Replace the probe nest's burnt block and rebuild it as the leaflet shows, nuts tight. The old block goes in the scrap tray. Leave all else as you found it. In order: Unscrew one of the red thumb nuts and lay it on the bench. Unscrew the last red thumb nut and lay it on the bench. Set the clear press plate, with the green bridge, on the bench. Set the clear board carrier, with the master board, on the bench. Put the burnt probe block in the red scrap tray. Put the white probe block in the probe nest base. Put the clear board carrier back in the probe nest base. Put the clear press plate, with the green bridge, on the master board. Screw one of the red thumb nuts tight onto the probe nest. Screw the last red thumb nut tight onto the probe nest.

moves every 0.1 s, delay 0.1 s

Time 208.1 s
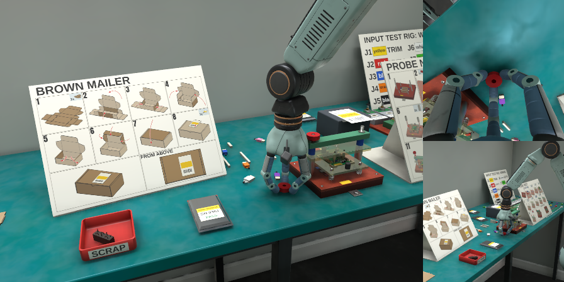C523 R536601419500600500427500569026t500479647i519511647m482510648e574473376

Rt500509496i489494494m512493493
Rt500514493i483490490m518490490
Ri483490490m518490490
hold
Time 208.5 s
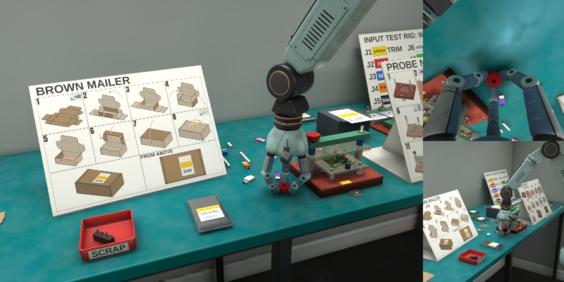C523 R536601419500600500427500569023t500480647i518510647m483509647e574473376

Rt500511495i486492492m515492492
Rt500509496i488493494m512494494
R500498500
R500493500500500499500
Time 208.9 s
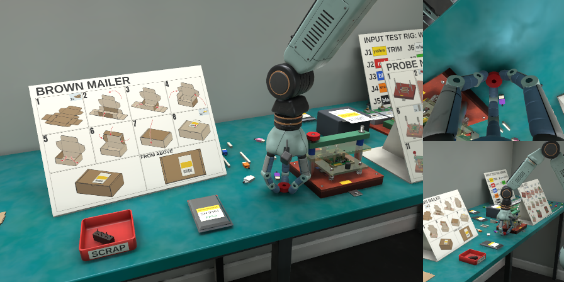C523 R536601419500600500427500569023t500481646i518510647m484509647e574473376

R500485500
R500472500
R499459501
R500450500i487492493m513493494
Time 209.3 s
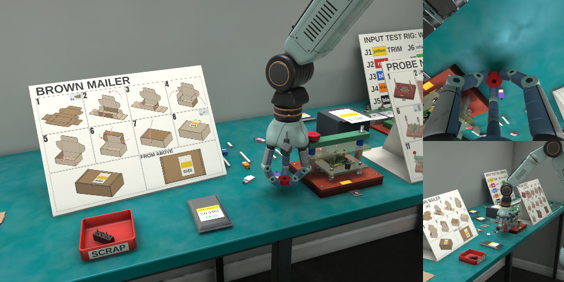C523 R536594419500600500427500569023t500481646i518510647m484510647e576471372

R500448500t500511495i485492492m514492492
R501454501t500512494i484491491m516491491
R503463502499498500500t500513494i483490491m517491491
R509475504499489500500
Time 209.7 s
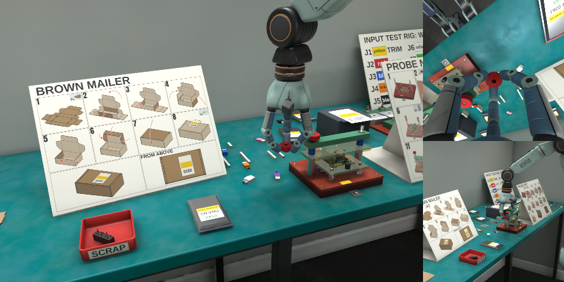C523 R536573419500600501427500569023t500481646i518510647m484509647e584465363

R518485507500478500500
R530492511500464500500
R540495515500453499500
R545496517500447499500
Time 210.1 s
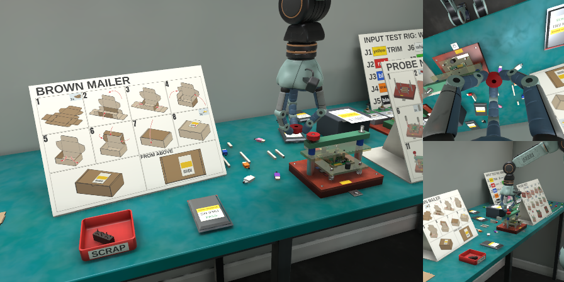C523 R544565422499600500409499542022t500481646i518510647m484509647e589463359

R547497517500445499500
R547497517500445499500
R546497517500445499500
R544497516500447499500
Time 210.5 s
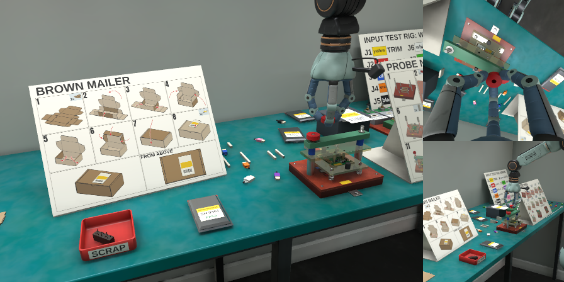C523 R564563429500600500407499464022t500481646i518510647m484509647e592462357

R541498515501450499500
R532501512501458499500
R522504508500468499500
R515508505500482499500
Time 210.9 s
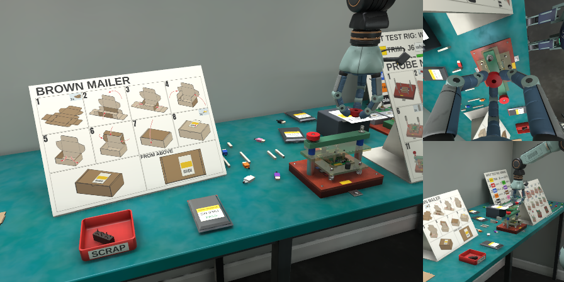C523 R581562436500600500454500411022t500481646i518510647m484509647e593463358

R510511504
R505510502500499500500t500511495i485492492m514493493
R501507500t500509497i488493494m512495495
Ri487493494
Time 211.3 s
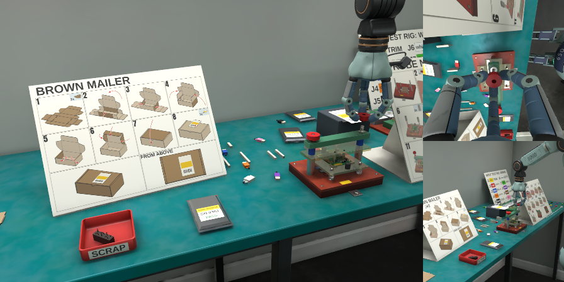C523 R585566437500600499469499405023t500481646i518510647m484509647e593464361

R500501500
Rt500509496m512494494
hold
hold
R500502500
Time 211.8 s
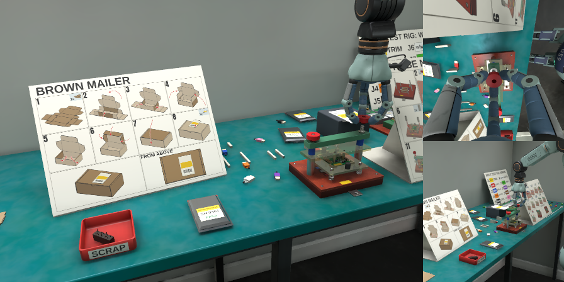C523 R585567437500600500469500405023t500481647i518510647m484510647e593464361

R500504501
R500505501
R500505500
R500506500
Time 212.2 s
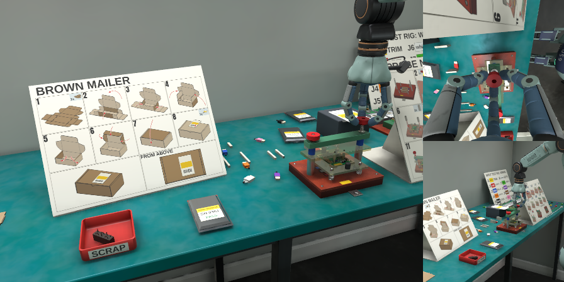C523 R585569438500600499469500405023t500481647i518510647m484510647e593464362

R500506500
R500505500
R500504500
R500503500
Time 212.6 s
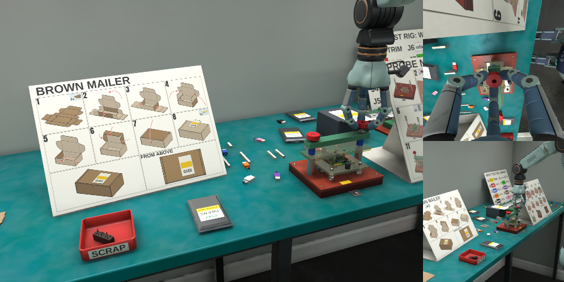C523 R585571438500600500469500405023t500481647i518510647m484510647e593464363

hold
Ri487492493
hold
R500500500501504500500
R500499500501524500500
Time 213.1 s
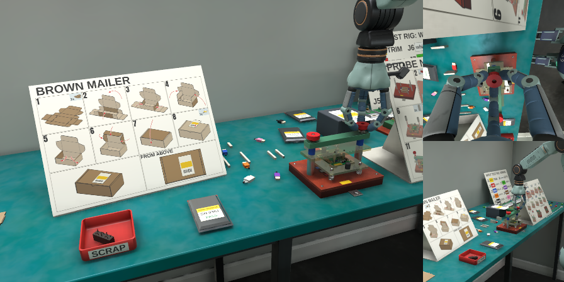C523 R585572438500600500469500405023t500481646i518510647m484510647e593464364

R501499500500545500500
R501499500500556500500i485493493m511493494
R501499499500557500500t501511495i484492492m513491493
R501499499500557500500t501512494i482491490m515490492
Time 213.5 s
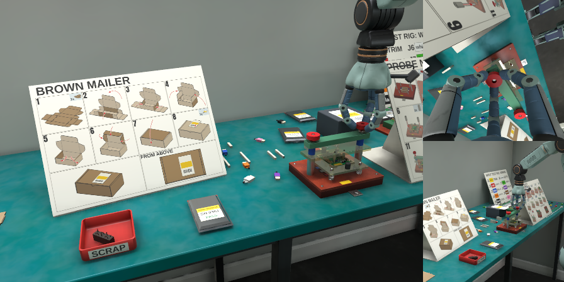C523 R586572438500600500423500436023t500481647i518510647m484510647e593464363

R500499499500558500500t501513494i482491490m516491491
R500499499500558500500
R500499498500558500500
R500499498500558500500
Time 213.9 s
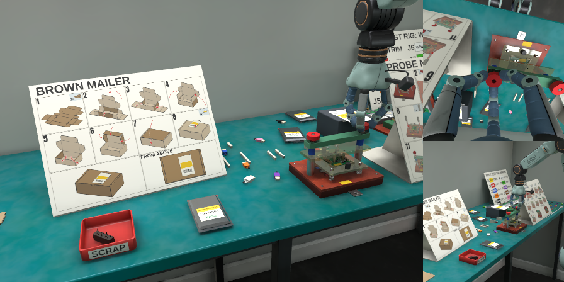C523 R586572437501600500401500517023t500481646i517510646m484510647e593464363

R499499499500558501500
R499499499500558501500
R499499499500558500500
R498499499500558500500
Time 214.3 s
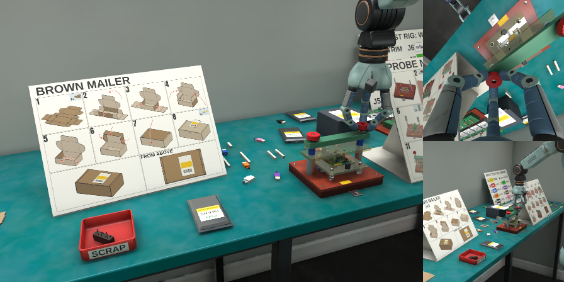C523 R586572437500600500449500586023t500481646i517510646m483510647e593464363

R498499499500558500500
R498499500500558500500
R498499500500557501500
R498499500501557501500
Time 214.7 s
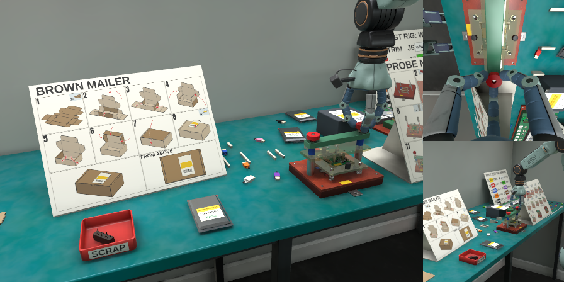C523 R586572437501600500533500594023t500481646i517511646m483510647e593464363

R498499501501557500500
R499499501500558500500i484489491m518491491
R499499501500558500500
R499499501500557500500
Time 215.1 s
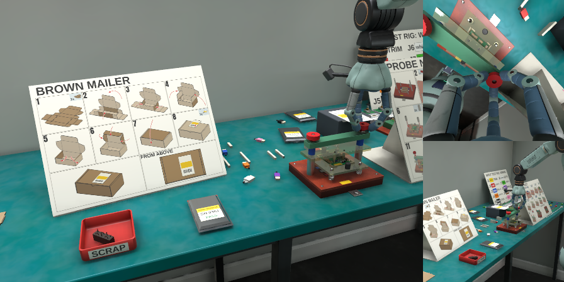C523 R585572437500600500593500536023t500482646i517511646m483510647e593464363

R499499501501557500500
R499499501501558500500
R500499501500554500500
R500499501500534500500
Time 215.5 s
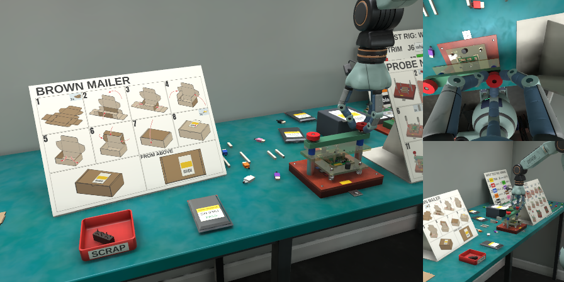C523 R585572437500600500588500453023t500482646i518510646m484511647e593464363

R500499501500512500500
hold
hold
R500500500501499500500t500506497i491495496m508495496
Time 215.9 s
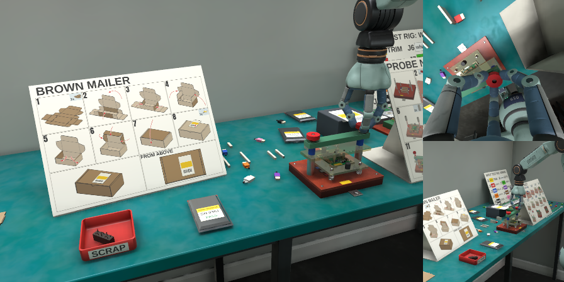C523 R585572437500600500570500428023t500482646i518510646m484511647e593464364

R501500500501498500500t500499500i499500500m501500500
R501500500500496500500t500498500i502501500m498501500
R501501500500492500500t500496500i504502500m497502500
R500501500500474500500t500495500i504502500m495503500
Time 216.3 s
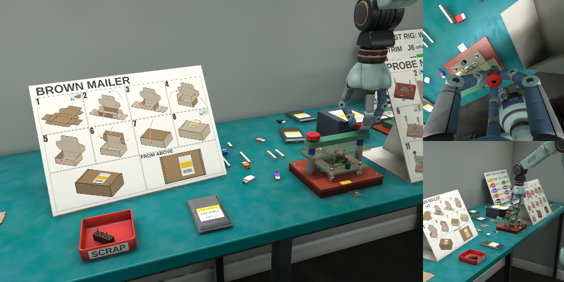C523 R585572437500600500572500431026t500479647i519511647m483511647e593464363

R500500500500454500500m495503499
R500500500500445500500i501501500m497501499
R500500500500443500500
R500500500500443500500m500499500
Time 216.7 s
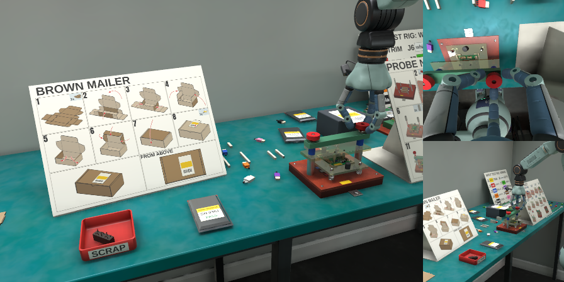C523 R585572437500600501598500482035t500475647i523513647m478514646e593464363

R500500500500444500500
R500500500500442499500
R500500500500442499500
R500500500499444500500
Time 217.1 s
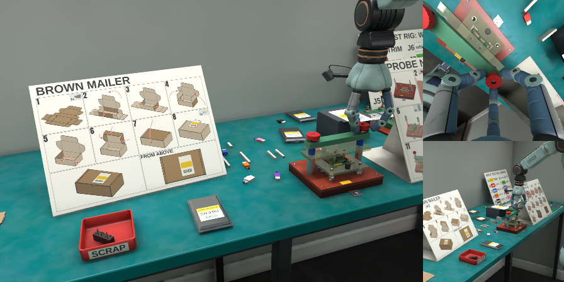C523 R585572437500600501578499563035t500475647i522513647m478513646e593464363

R500500500499443500500
R500500500500443500500
R500500500500443500500
R500500500500443500500
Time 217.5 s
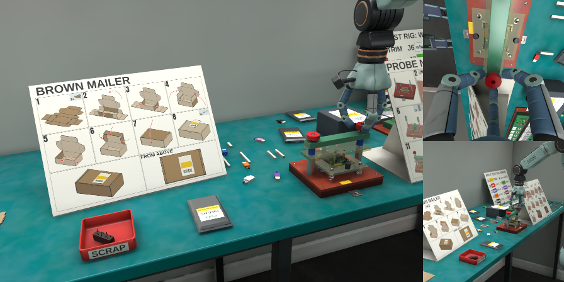C523 R585572437500600500504500600035t500475647i522513647m478513646e593464363

R500500500500443500500
R500500500500443500500
R500500500500443500500
R500500500500442499500
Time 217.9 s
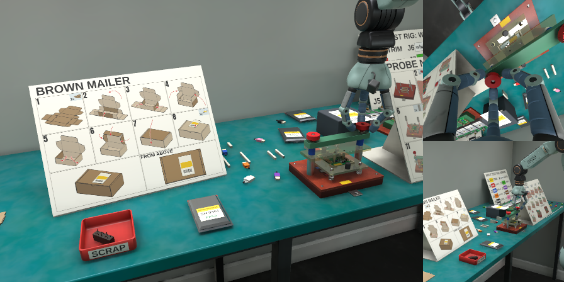C523 R585572437500600500427500568035t500475647i522513647m478513646e593464363

R500500500500443499500
R500500500500443500500
R500500500500443500500
R500500500500443500500
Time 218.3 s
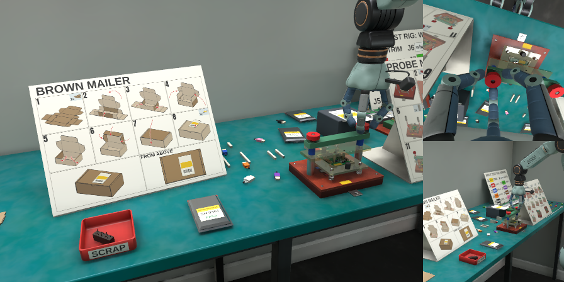C523 R585572437500600500401500489035t500475647i522513647m478513646e593464363

R500500500500443500500
R500500500500444500500
R500500500500447499500
R500500500500467499500
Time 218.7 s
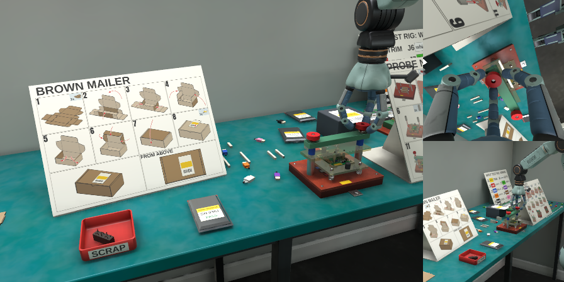C523 R585572437500600500443500418035t500475647i522513647m478513646e593464363

R500500500500487500500
hold
hold
R500500500500502500500t500505500i495497500m504498500
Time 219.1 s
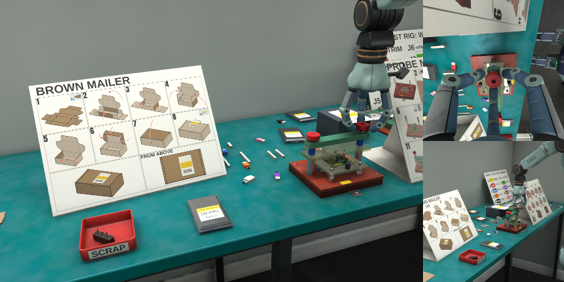C523 R585572437500600500471500404035t500475647i522513647m478513646e593464363

R500500500500503500500
R500500500500503500500t500505500i495497500m504498500
R500500500500508500500t500505500i499500500m504498500
R500500500500527500500t500500499m504498500
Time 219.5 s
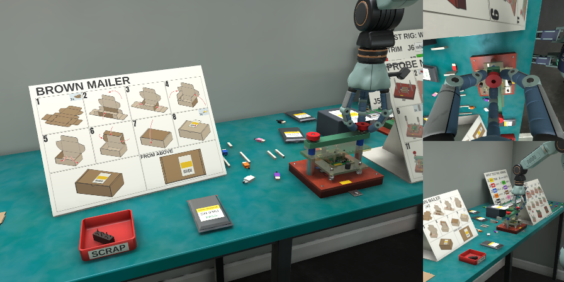C523 R586572437500600500467500405028t500479647i519511647m481511646e593464363

R500501500500546500500t500499499m502499500
R500501500500555500500t500506497i491495496m505496497
R500500500500557500500t500512496i486492494m511491494
R500500499500557500500t500516494i482490491m515489491
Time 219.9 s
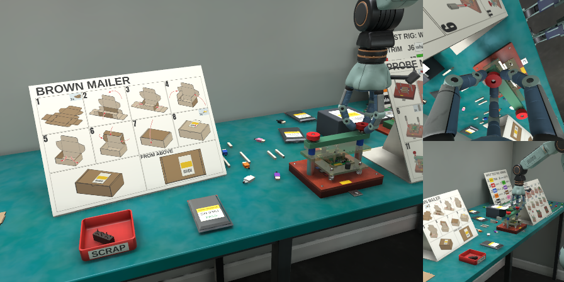C523 R585572437500600500420500440026t500478646i518511647m483511647e593464364

R500500499500557500500
R500500499500557500500
R500500500500557500500i485489491m516492491
R499500500500557500500
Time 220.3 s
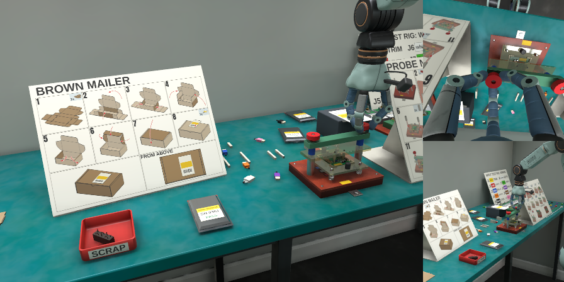C523 R586572437501600500402500520023t500480646i516511646m483509646e593464363

R499499500500557501500
R499499500500557501500
R499500499500557500500
R499500500500557500500
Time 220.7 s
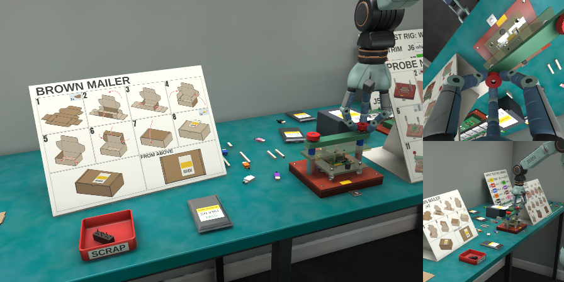C523 R586572437500600500452500588023t500480646i516510646m483509646e593464364

R499499500501557500500
R499500500501557500500i486488491
R499500500500556500500
R499499500500558500500
